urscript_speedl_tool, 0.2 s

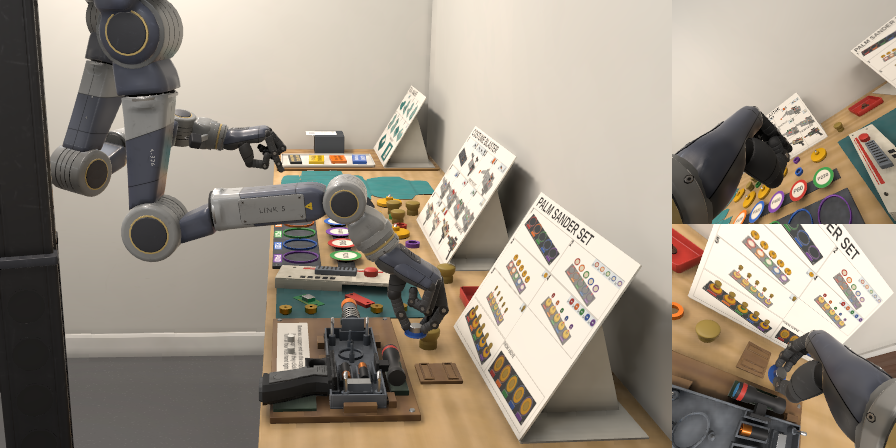R 134 522 1273, 1 100 0, 100 -1 -5, 14, tips 15 32 123, 23 60 125, 6 61 125, -10 41 57, -22 41 51. L -121 394 1859, 64 77 2, -77 64 -2, 0, tips 21 -44 80, 17 -47 124, 6 -44 74, -10 -40 66, -22 -39 59. Base. Camera 614, 0 27 96, 100 -1 0

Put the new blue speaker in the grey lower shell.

speedl(in_tool([0.145, -0.230, -0.009, 0.01, 0.04, -0.21]), a=5) # right
rq_move(255) # right
set_thumb([0.000, 0.000, 0.000]) # right
set_index([0.000, -0.005, 0.000]) # right
set_middle([0.000, 0.000, 0.000]) # right
set_ring([-0.005, 0.005, -0.005]) # right
set_little([-0.002, 0.006, -0.004]) # right
speedl(in_tool([-0.001, 0.001, -0.002, 0.00, 0.00, 0.00]), a=5) # left
rq_move(255) # left
set_thumb([0.000, 0.000, 0.000]) # left
set_index([0.000, 0.000, 0.000]) # left
set_middle([0.000, 0.000, 0.000]) # left
set_ring([0.000, 0.000, 0.000]) # left
set_little([0.000, 0.000, 0.000]) # left
set_base([0.000, 0.000, 0.00])
